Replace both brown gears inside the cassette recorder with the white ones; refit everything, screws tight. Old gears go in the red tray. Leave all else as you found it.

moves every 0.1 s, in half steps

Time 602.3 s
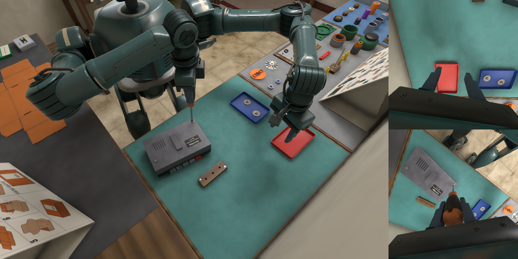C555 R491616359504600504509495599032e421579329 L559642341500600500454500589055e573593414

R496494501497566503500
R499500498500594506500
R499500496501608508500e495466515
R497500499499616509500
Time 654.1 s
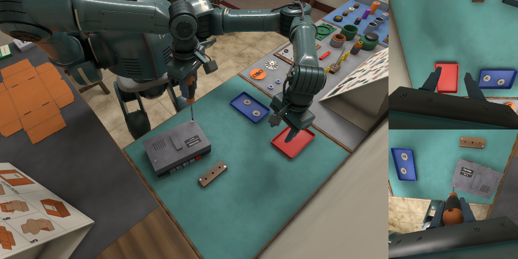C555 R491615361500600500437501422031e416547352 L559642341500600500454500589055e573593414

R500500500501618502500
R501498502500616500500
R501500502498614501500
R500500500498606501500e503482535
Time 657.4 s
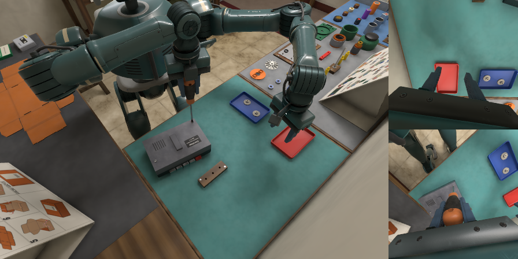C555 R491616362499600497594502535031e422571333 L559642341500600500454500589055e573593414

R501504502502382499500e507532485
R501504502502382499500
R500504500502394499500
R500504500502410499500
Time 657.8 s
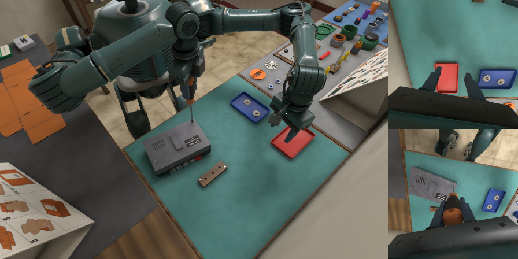C555 R491616362501600498539502592031e424577331 L559642341500600500454500589055e573593414

R500504500502444499500
hold
hold
hold
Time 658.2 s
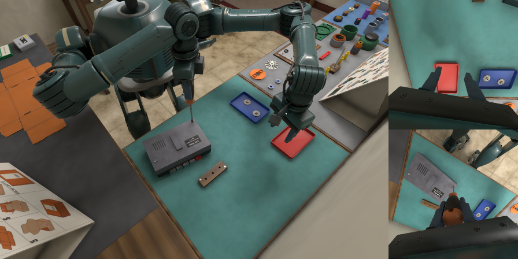C555 R491616362501600498516502599031e424579330 L559642341500600500454500589055e573593414

R501496502e498486505
R501490502500504500500e494472511
R501488502500534500500e491462514
R500494500500568500500e490464512
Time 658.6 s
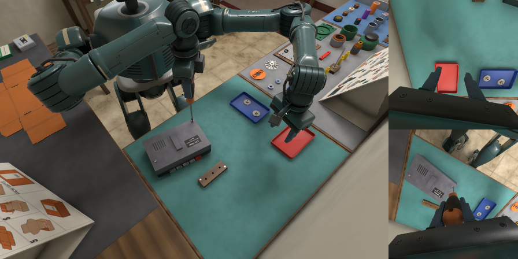C555 R491615362501600498525502597031e423575332 L559642341500600500454500589055e573593414

R499498498500596500500
R499500498500610500500
R502498499500616500500e494468517
R500498500500616500500
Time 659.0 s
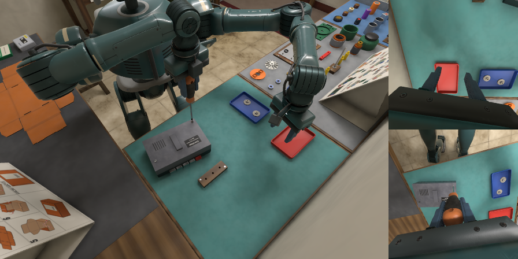C555 R491615362500600498584502555031e421568334 L559642341500600500454500589055e573593414

R500500500500616500500
R500500500500616500500e491466521
R500500500500618500500
R500498500500618500500
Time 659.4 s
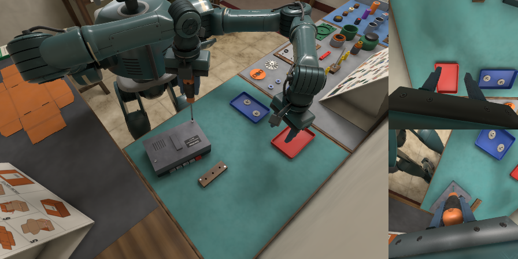C555 R491615362499600499597501474031e419561339 L559642341500600500454500589055e573593414

R500500500500616500500
R499500498500616500500
R498500501500616500500
R498498501500618500500
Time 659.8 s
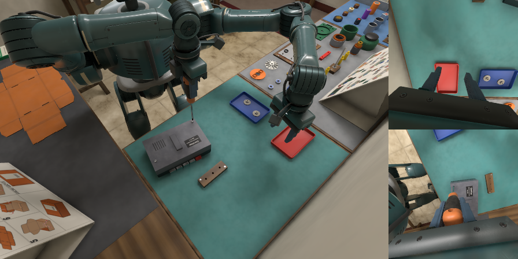C555 R491615362499600500546501411031e418556343 L559642341500600500454500589055e573593414

R500500500499618503500
R500500500499616503500
R500500500500616500500e494462541
R500498500500616500500
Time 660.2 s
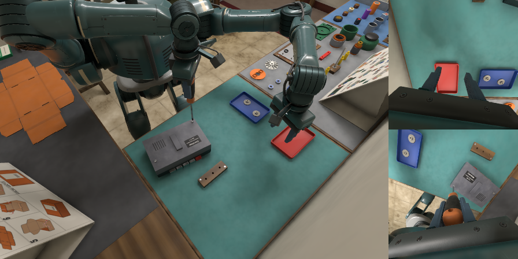C555 R491615361500600501465501406031e417549350 L560642341500600500454500589055e573593414

R500498500500618500500
R500500500498618501500
R499500503498618501500e502466557
R501500502501614502500
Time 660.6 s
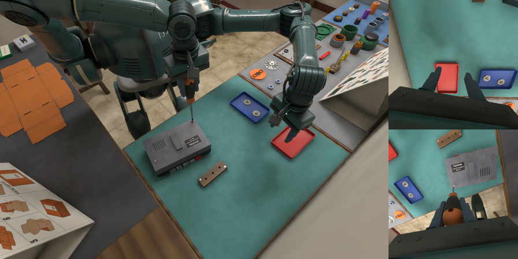C555 R490614361501600500407501464031e416542360 L559642341500600500454500589055e573593414

R500498500500606500500e503482535
R499500498500588500500e501492513
R500508500500554500500
R500514500500514500500
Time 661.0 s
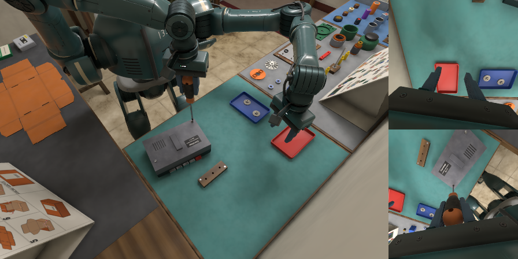C555 R491615361502600500403502524031e417539364 L559642341500600500454500589055e573593414

R500512500500468500500
R500506500500432500500
R500506500502404499500
R500506500502388499500
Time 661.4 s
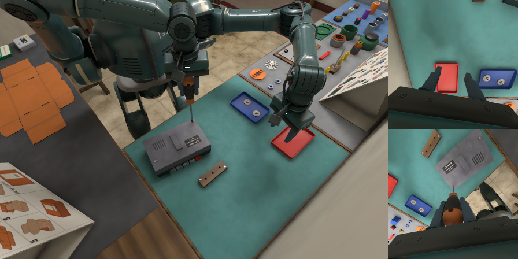C555 R490616361501600500401501485031e417542359 L559642341500600500454500589055e573593414

R502506499502382499500
R502504499502380499500
R501504497504382499500e499538453
R501504497504380499500
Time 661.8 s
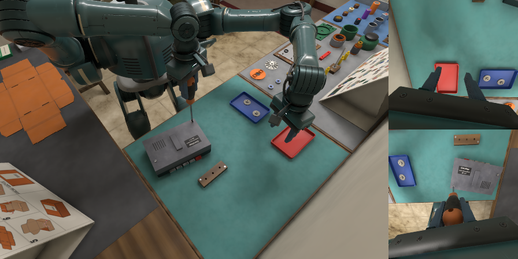C555 R490616361499600500445499417031e417550349 L559642341500600500454500589055e573593414

R502504499503380497500
R500504500501380497500
R502504499504382499500e505538468
R502504499504380499500
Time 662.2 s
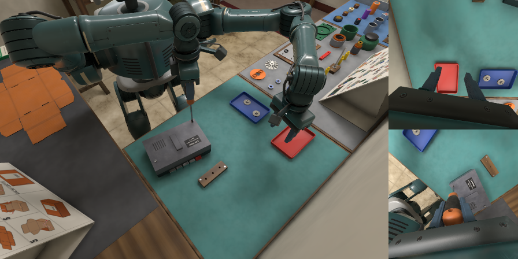C555 R490616361498600499525500403031e418557342 L559642341500600500454500589055e573593414

R503504501502380499500
R501504502502380499500e505528479
R501504502504380499500
R501504502504380499500e503530480
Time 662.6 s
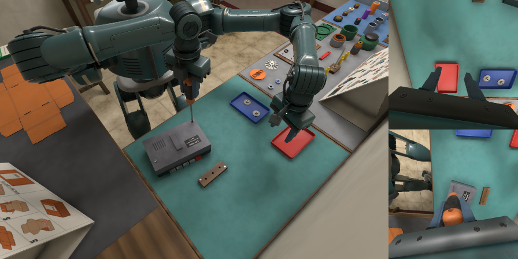C555 R491616362498600498589501454031e420563337 L559642341500600500454500589055e573593414

R501504502504382499500
R503504501502382499500
R503504501503380501500
R500504500504382500500e506534483
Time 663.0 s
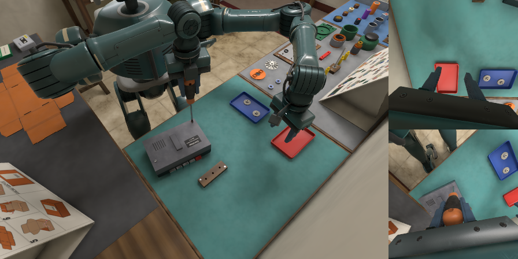C555 R491616362499600497593502535031e422570334 L559642341500600500454500589055e573593414

R500504500504382499500
R500504500502382499500
R501504502502392499500
R500504500502410499500
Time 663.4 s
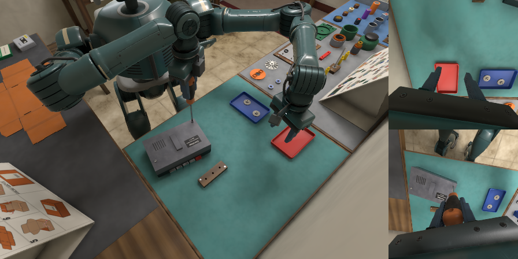C555 R491616362501600498540502592031e423576331 L559642341500600500454500589055e573593414

R500504500500444500500
R500504500500476500500
hold
hold
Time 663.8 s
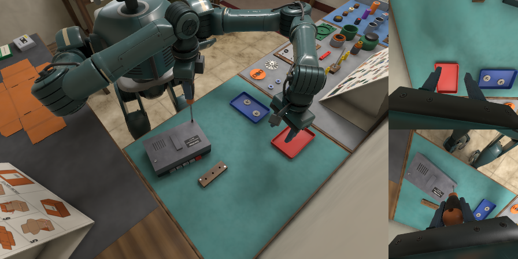C555 R491616362501600498516502599031e424578330 L559642341500600500454500589055e573593414

R500496500e496494501
R500490500502504499500e497488503
R500488500500524500500
R500494500500550500500
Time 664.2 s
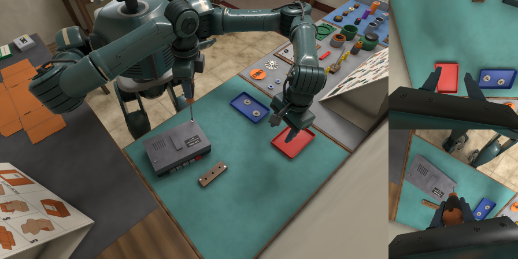C555 R491614362501600498523502597031e423576331 L559642341500600500454500589055e573593414

R502500499500580500500
R501500497500600500500
R499498498500610500500
R500498500500614500500e489466515
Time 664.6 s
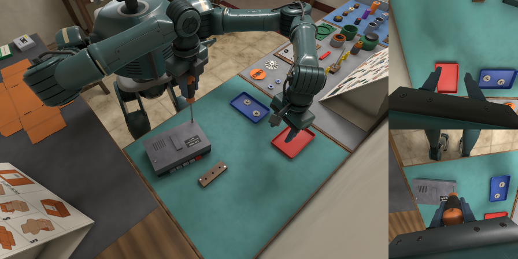C555 R491614362500600498577502563031e422572333 L559642341500600500454500589055e573593414

R500500500500614500500
R500500500500610500500
R498500501500594500500
R497500499500572500500
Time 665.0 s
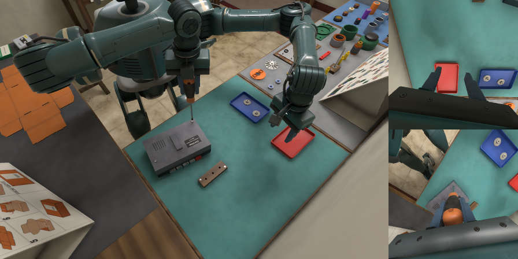C555 R491615362499600498600501492031e421566336 L559642341500600500454500589055e573593414

R500508500500540500500
R500514500500508500500e498498501
R500512500500462500500e502508495
R501506502502422499500e504522488
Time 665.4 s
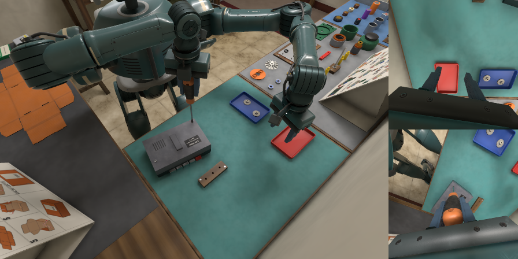C555 R491616362499600498599501485031e420565336 L559642341500600500454500589055e573593414

R501506502502396499500
R501506502502386499500
R501506502502388499500
R503506501502400499500e506528487
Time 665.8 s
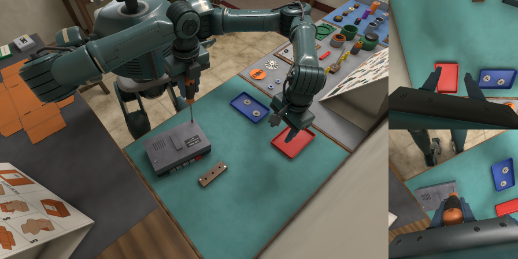C555 R491616362500600497582502557031e422572333 L559642341500600500454500589055e573593414

R503506501502436499500
hold
hold
hold
R500498500
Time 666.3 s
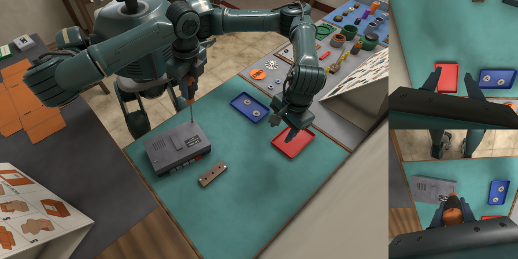C555 R491616362500600497564502577031e422573332 L559642341500600500454500589055e573593414

R500492500502504499500
R500492500500532500500
R500494500500568500500
R500498500500596500500
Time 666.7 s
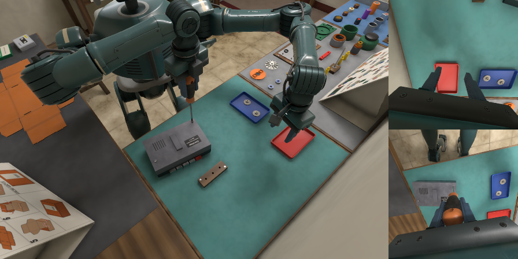C555 R491615362500600498580501560031e422571333 L559642341500600500454500589055e573593414

R499498498500608500500e491468514
R499500498500614500500
R500500500500618500500
R498500501500616500500e491466521
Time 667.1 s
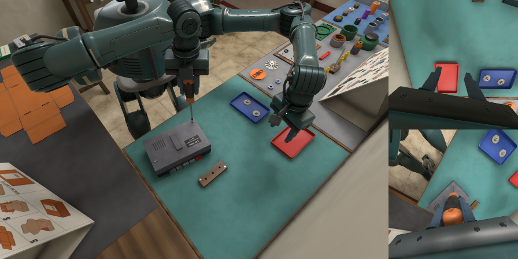C555 R491615362499600499599501484031e420565336 L559642341500600500454500589055e573593414

R498498501500616500500
R498498501500618500500
R500500500500616500500e493464526
R500500500500618500500
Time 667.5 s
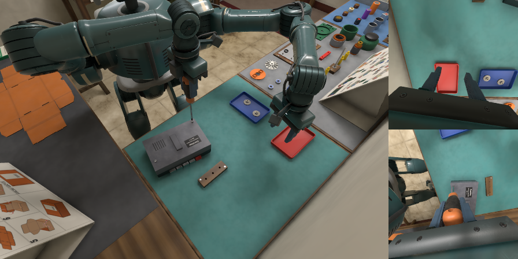C555 R490615362499600500554501416031e418558341 L559642341500600500454500589055e573593414

R500500500500618500500
R500500500500616500500
R500500500500616500500e495462538
R499498503500618500500
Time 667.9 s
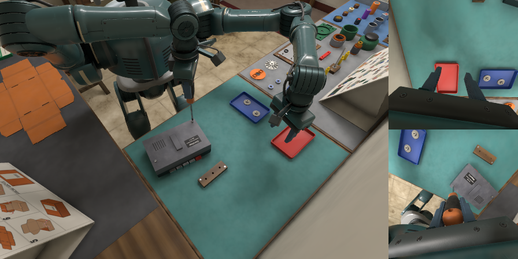C555 R490615361500600501473501404031e416551347 L559642341500600500454500589055e573593414

R499498503498616501500
R501500502501616502500
R502500499501618502500e502466551
R502498499500616500500
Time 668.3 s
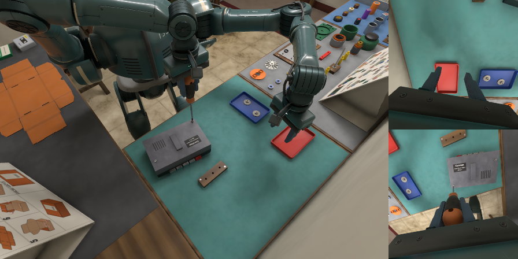C555 R490615361501600501411501455031e416543356 L559642341500600500454500589055e573593414

R500498500498616501500
R500500500500616500500e502480540
R500500500500614500500e501492519
R500500500500604500500e500500500
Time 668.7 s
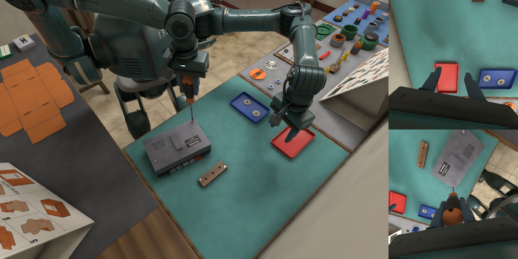C555 R491614361502600499407502536031e416539365 L559642341500600500454500589055e573593414

R500500500500588500500
R500508500500554500500e505498507
R500514500501516502500
R500512500501468502500
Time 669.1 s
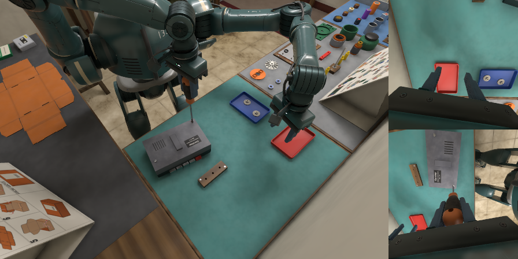C555 R490615361502600498429502570031e417539365 L559642341500600500454500589055e573593414

R500508500500430500500
R498508501499404498500
R499508498502390499500
R499506498502382499500
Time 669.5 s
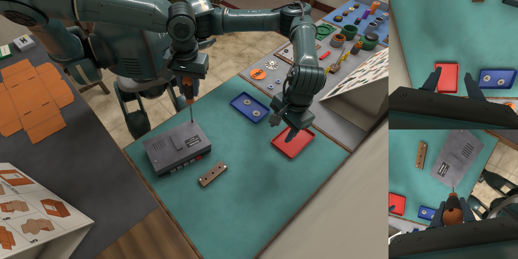C555 R490616362501600500402501519032e416544356 L559642341500600500454500589055e573593414

R501506497499376498500
R499506498500378500500e501536457
R497504499501380502500
R499504498500374500500
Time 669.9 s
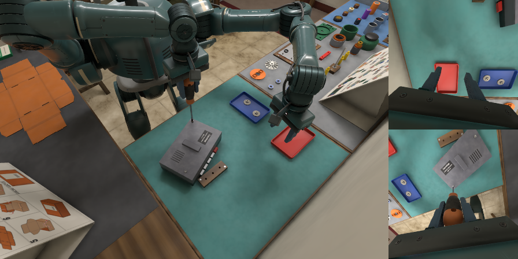C555 R490616361500600501419501441034e416551347 L559642341500600500454500589055e573593414

R500504500499372498500
R502504499499376498500
R502504499502374499500e509536469
R501504497502374499500
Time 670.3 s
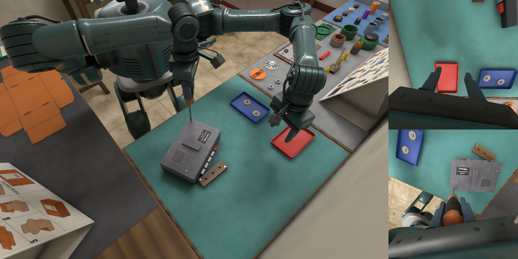C555 R490616362499600500491500400032e418559340 L559642341500600500454500589055e573593414

R499504498500376500500e507528480
R499502498498376501500
R499502498498378501500e509528486
R502500495497378499500
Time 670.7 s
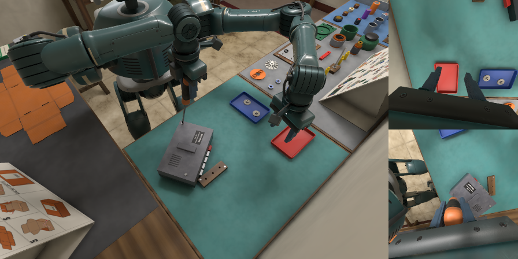C555 R490616362498600501568502427032e420565336 L559642341500600500454500589055e573593414

R504502494497376497500
R504502494495374498500
R505500492494376496500e508526488
R507500495496376495500e506524489
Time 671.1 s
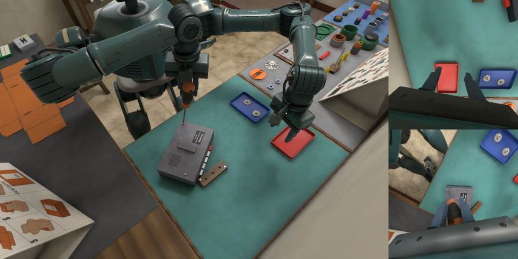C555 R490617362497600500600503502020e422572333 L559642341500600500454500589055e573593414

R504500499498380494500e505524490
R500500500499406496500
R499500498497450499500
hold
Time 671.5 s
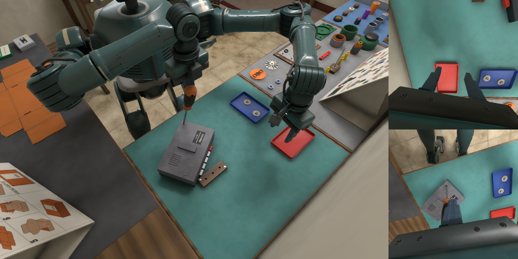C555 R490617362500600498579501562000e423576331 L559642341500600500454500589055e573593414

hold
R500500500500500500500
R498500505
R497500510
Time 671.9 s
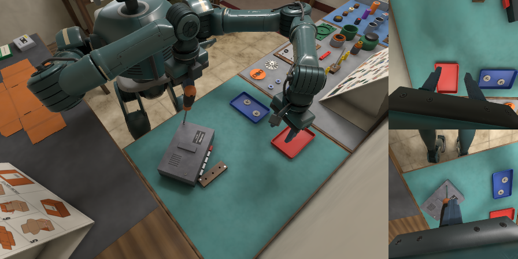C555 R490617363499600498578502563000e423576331 L559642341500600500454500589055e573593414

R495500515
R494500517500502500540
R494498513501508504540
R496496506505516507540
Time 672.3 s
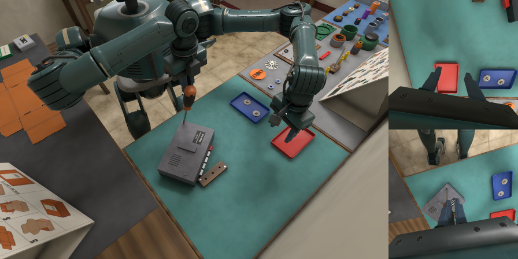C555 R489616365498600498580503560014e423575332 L559642341500600500454500589055e573593414

R497496503506522510540
R496494501507526512540e504482511
R496494501508530514500e502472516
R498494501508530514500
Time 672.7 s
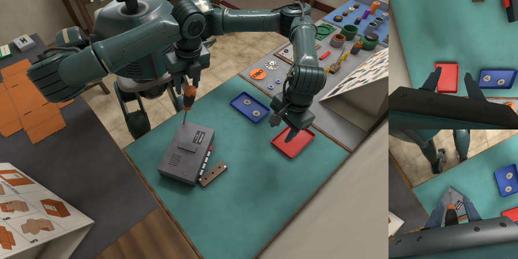C555 R488615366489599505590508543050e424572334 L559642341500600500454500589055e573593414

R497494499509530514500
R499494496509528512500
R498496494506524510500
R499498496504520509500
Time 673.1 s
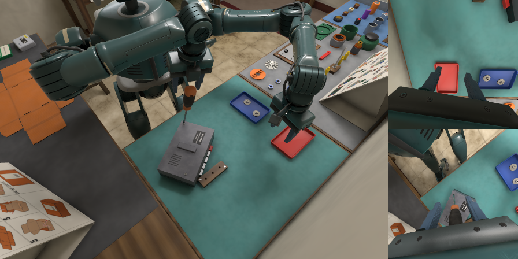C555 R488614365483598512596514526058e426571335 L559642341500600500454500589055e573593414

R499498498502512506500
R499500498
hold
hold
R502504484502498499500
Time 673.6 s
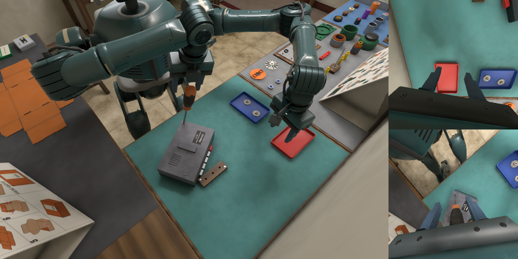C555 R488614365482597514596515522058e426571335 L559642341500600500454500589055e573593414

R506508470502494499500e496504495
R505510462502492499500e493496498
R505508464502492499500e493490503
R506506470e494494502
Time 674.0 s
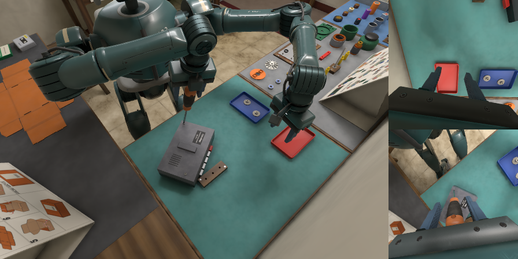C555 R489616358481597514595514527058e425571335 L559642341500600500454500589055e573593414

R506504476
hold
R500502496
hold
R500502500500500500460
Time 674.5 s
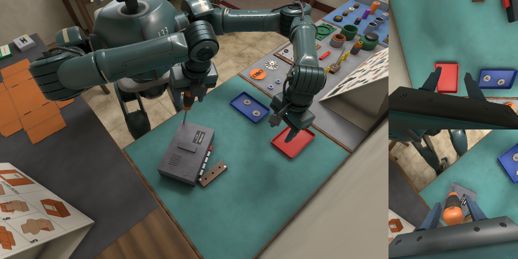C555 R490616355481597514595514528058e425571335 L559642341500600500454500589055e573593414

R500500500500500500460
R500500500500500500460
R500500500500500500460
R500500500500500500460
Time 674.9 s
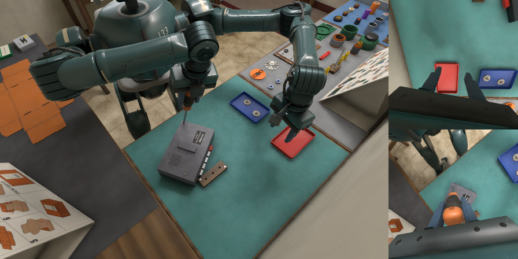C555 R490616355481597514595514528032e425571334 L559642341500600500454500589055e573593414

hold
hold
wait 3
R497498503499500496500
R492498507495500493500
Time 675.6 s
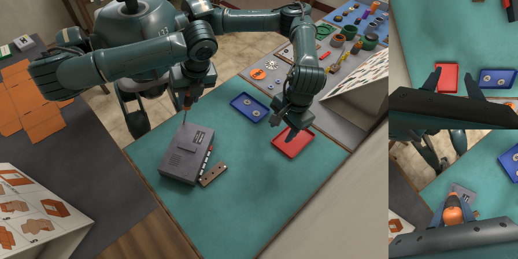C555 R489616355483598513595513528032e425571334 L559642341500600500454500589055e573593414

R487496511491500488500
R484496515491500486500
R482496515488500485500
R482496515487500483500
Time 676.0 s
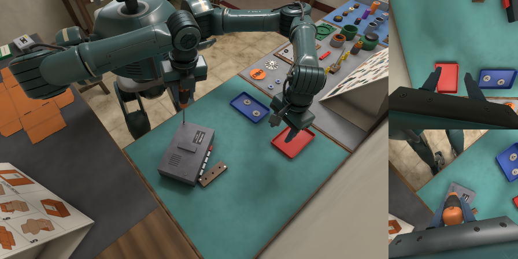C555 R486616358492600505596506527032e418568333 L559642341500600500454500589055e573593414

R483498513490500485500
R487496511493500488500
R492488507495500493500
R497476503
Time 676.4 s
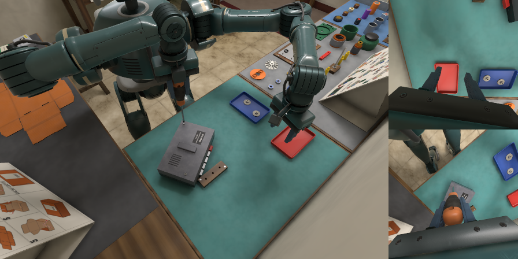C555 R483614360500600500596500527032e413566333 L559642341500600500454500589055e573593414

R500466500
R500464500
R500476500
R500490500
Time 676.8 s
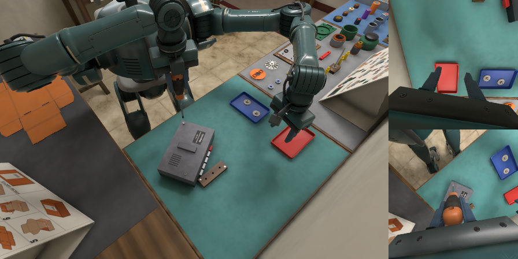C555 R483608360500600500596500527032e412564334 L559642341500600500454500589055e573593414

hold
hold
R476500492e473496497 L472502500500492500523
R449500483e447500490 L441504497500484500500
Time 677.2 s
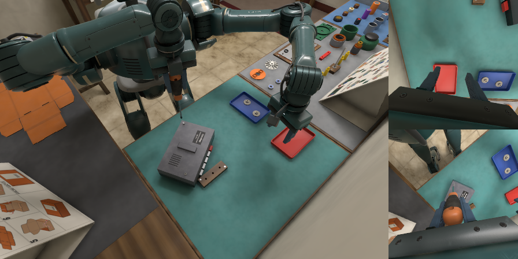C555 R480608359500600500596500527032e411564334 L556643341500600500450500587065e573593414

R417498474e419506484 L410504494500476500500
R401498470e401514482 L393504494500470500500
R392500469e391520488 L385506495500468500500
R391500467e392526497 L382506494500468500500
